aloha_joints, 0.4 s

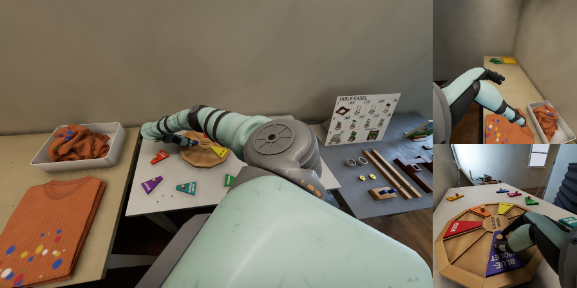R joints 62 34 -87 45 130 -143 -81, 435 -393 39, -2 -70 -72, -100 3 0, 5, tips 13 26 105, 13 51 106, 5 37 55. L joints 92 88 -44 124 -139 103 -83, 464 240 559, 59 -52 -61, -63 -77 5, 81, tips 13 10 103, 18 -89 104, 3 -89 105. Torso joints 329. Base. Head -54 50. Camera 62 -62 633, 34 -52 -78, -81 -58 4
[1.598, 1.536, -0.766, 2.159, -2.423, 1.794, -1.442, 1.00, 0.013, 0.010, 0.103, 0.018, -0.089, 0.104, 0.003, -0.089, 0.105, 1.083, 0.590, -1.511, 0.777, 2.276, -2.500, -1.420, 0.07, 0.013, 0.026, 0.105, 0.013, 0.051, 0.106, 0.005, 0.037, 0.055, 0.329, 0.000, 0.000, 0.000, -0.947, 0.872]

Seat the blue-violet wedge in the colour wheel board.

[1.599, 1.537, -0.766, 2.160, -2.423, 1.794, -1.442, 1.00, 0.013, 0.010, 0.103, 0.018, -0.089, 0.104, 0.003, -0.089, 0.105, 1.085, 0.614, -1.503, 0.812, 2.287, -2.496, -1.421, 0.24, 0.013, 0.015, 0.105, 0.013, 0.062, 0.106, 0.005, 0.036, 0.058, 0.329, 0.000, 0.000, 0.000, -0.944, 0.871]
